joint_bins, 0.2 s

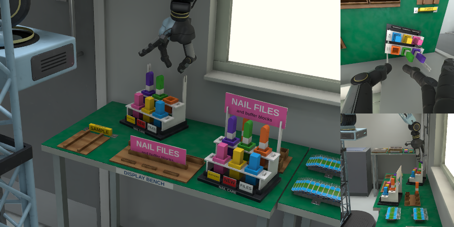R joints 43 54 42 109 -50 28 -58, 717 -72 1024, 16 16 -97, 4 98 17, 27, tips 0 -26 176, 30 120 161, 0 24 178, -30 121 160. Torso joints 716. Camera -755 -957 1605, 78 48 -41, 53 -85 2

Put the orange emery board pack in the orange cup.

147 137 137 120 132 143 102 46 128 128 128 128 128 128 128 128 128 128 129 127 128
